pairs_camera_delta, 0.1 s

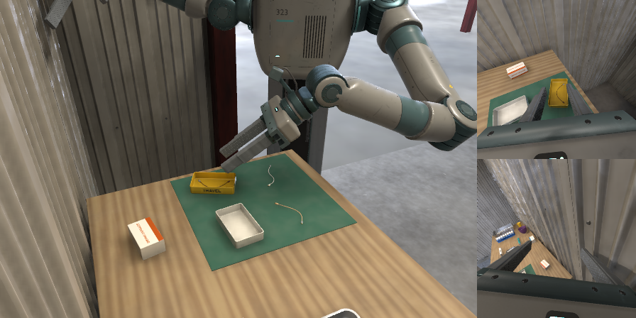R -316 -293 727, -8 82 -56, -89 20 42, 128. L -24 -1 823, -78 56 28, -9 -54 84, 52. Camera 505, -2 -85 -52

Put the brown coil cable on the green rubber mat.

R: position x=+0 y=+0 z=+0 rotation rx=-0.1 ry=-0.1 rz=+0.0 | L: position x=-7 y=+10 z=+5 rotation rx=-0.9 ry=+2.1 rz=+0.5
